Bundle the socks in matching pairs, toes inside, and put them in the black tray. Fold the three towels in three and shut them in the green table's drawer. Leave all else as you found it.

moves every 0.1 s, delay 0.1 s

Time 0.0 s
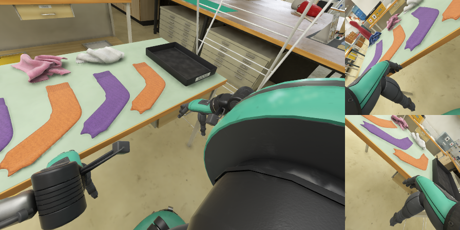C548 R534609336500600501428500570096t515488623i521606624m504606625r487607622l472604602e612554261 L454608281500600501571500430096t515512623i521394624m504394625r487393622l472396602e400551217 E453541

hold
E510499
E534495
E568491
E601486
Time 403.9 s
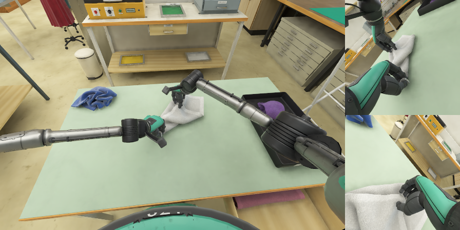C552 R507637373504599491461510592021t515529624i521567625m504563625r488563622l472565609e571577291 L486642332505600508453509412000t518455622i524443625m504447624r487450622l472448609e400563274 E494549

R500500501499500500500t500504500i500497500m500495500r500494500l500495500
R500500501499500499500i500497500m500495500r500494500l500495500
R499500502498500499500t500504500i500497500m500495500r500494500l500495500
R499500501498500499500t500504500i500497500m500495500r500494500l500495500
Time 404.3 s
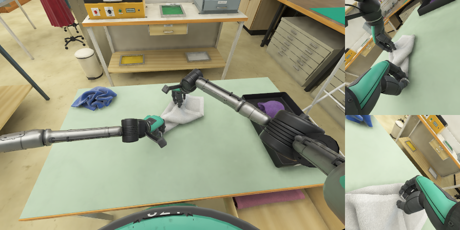C552 R507637373505599489461512591012t515533624i521563625m504557625r488555622l472559609e569577292 L486642332505600508453509412000t518455622i524443625m504447624r487450622l472448609e400563274 E494549

R499500501498500499500t500504500i500497500m500495500r500494499l500495500
R499499502497500499500t500504500i500497500m500495500r500494499l500495500
R499499502497500499500t500504500i500496500m500494500l500495500
R500500501498500499500t500505500m500494499l500495500
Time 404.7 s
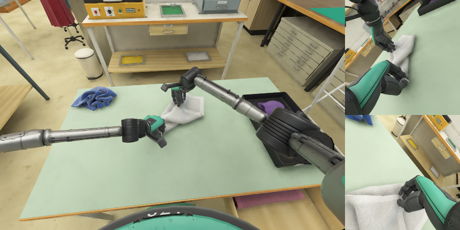C552 R507637374506599485461516591004t515537625i521560625m504551626r488548621l472553609e567575293 L486642332505600508453509412000t518455622i524443625m504447624r487450622l472448609e400563274 E494549

Rt500506500i500496500m500495499
Rt500507499i500496500
R500499500t500509499i500496500
Rt500504499i500495500
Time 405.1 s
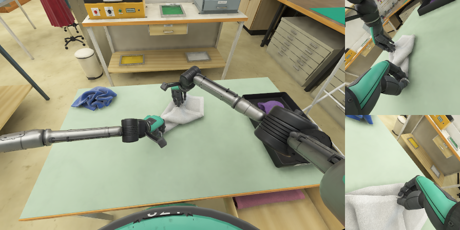C552 R507637374507599484461517591000t515538626i521556625m503550627r488547621l472549609e566575294 L486642332505600508453509412000t518455622i524443625m504447624r487450622l472448609e400563274 E494549

Ri500495500
Ri500494499m501496498
Ri500493499
R500499500t500511497i499495498m501495498
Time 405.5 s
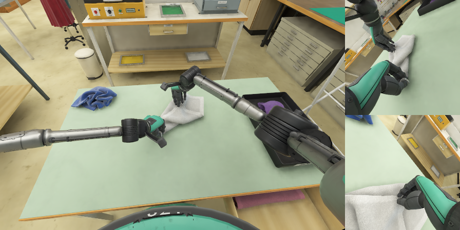C552 R507637374507599484461517591000t516537626i522553626m504549627r488547621l472549609e566575294 L486642332505600508453509412000t518455622i524443625m504447624r487450622l472448609e400563274 E494549

R500496499t502526489i498487494m501491495
R501491498t504540479i498480490m501487493
R502487496t505543476i498477489m502486492
R503484495e512495501
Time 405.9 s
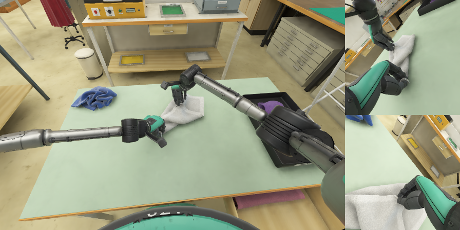C552 R507633373507599485461517591000t516540625i520553626m505549627r488547621l472549609e568575293 L486642332505600508453509412000t518455622i524443625m504447624r487450622l472448609e400563274 E494549

R504482492502500501500
R506482490505500502500
R507484488508500503500
R507486488509500504500
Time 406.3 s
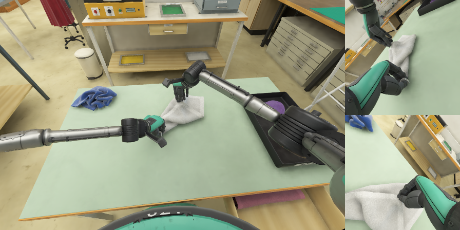C552 R509626369504600491461510592000t514548623i521551625m503549626r488547621l472549609e577574291 L486641331505600508453509412000t518455622i524443625m504447624r487450622l472448609e399563274 E494549

R506490489507500504500
R505493491505500503500
R502496495
hold
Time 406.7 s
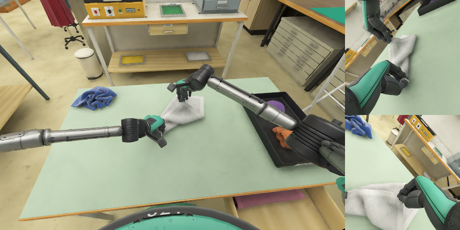C552 R511623366500600500461500592000t514548623i522551626m503549626r488547621l472549609e584576287 L486641332505600508453509412000t518455622i524443625m504447624r487450622l472448609e399563274 E494549

R500500500500500500500
hold
R501499499
R502494497501499500500 L500498499e500496502
R505489495502499501500 L499496499500499500500
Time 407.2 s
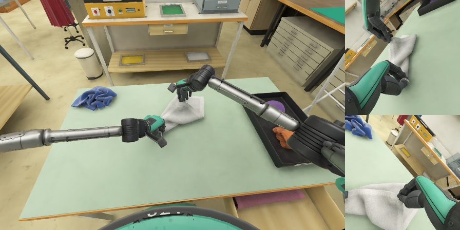C552 R511622366500600500461500592000t514548623i522551626m503549626r488547621l472549609e584576286 L486641331505600508453509412000t518455622i524443625m504447624r487450622l472448609e399563274 E494549

R508485492502499501500 L498493498
R510483489502499501500 L497491498500498500500
R513482485503499502500 L497490497501498500500
R515484482504499502500 L497490496501498500500
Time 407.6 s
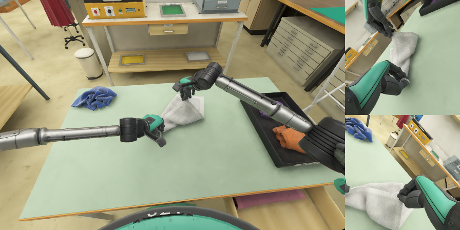C552 R516615361498600504460495591000t514548623i522551626m502549626r488547621l472549609e592574282 L485638330504600509455510411000t518455622i524443625m504447624r487450622l472448609e398561273 E494549

R518490479504499502500 L496490495500498500500
R519497477503498501500 L495491495500498500500
R519501476502497501500 L495493493501497500500
R518503475502497501500 L495494492501497499500
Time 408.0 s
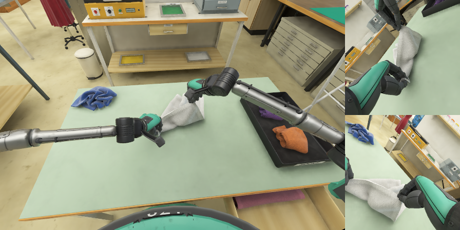C552 R523613352496599510457489590000t514548623i522551626m502549626r488547621l472549609e603571274 L483635328504599510458511410000t518455622i524443625m504447624r487450622l472448609e395560271 E494549

R517504474502498502500 L494495491501497499500
R516505474502498502500 L494495491
R515505474502497501500 L493496491501498500500
R513508474501497500500 L494497491501498500500
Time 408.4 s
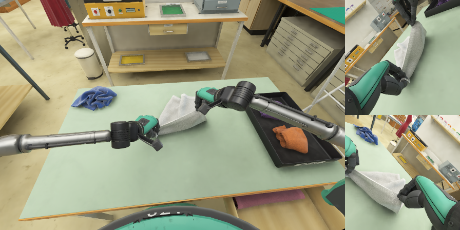C552 R530615342493599513455485588000t514548623i522551626m502549626r488547621l472549609e613566264 L480632325505599511461512409000t518455622i524443625m504447624r487450622l472448609e392560268 E494549

R511511474500497500500 L494498490501498500500
R511514476500497500500 L493498490501498500500
R510517478500498500500 L493498490501498500500
R509520479500498500500 L493499490500497500500
